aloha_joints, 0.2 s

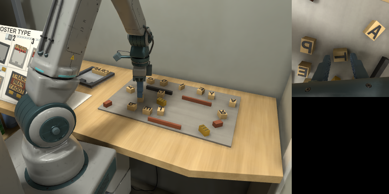R joints 34 22 23 120 -14 41 -106, 465 -109 50, 0 -1 -100, 97 24 0, 39. Torso joints 485. Base. Camera -306 -354 503, 83 24 -51, 28 -96 2
[0.596, 0.378, 0.398, 2.097, -0.236, 0.708, -1.855, 0.36, 0.485, 0.000, 0.000, 0.000]

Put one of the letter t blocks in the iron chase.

[0.585, 0.399, 0.386, 2.105, -0.250, 0.679, -1.834, 0.36, 0.485, 0.000, 0.000, 0.000]
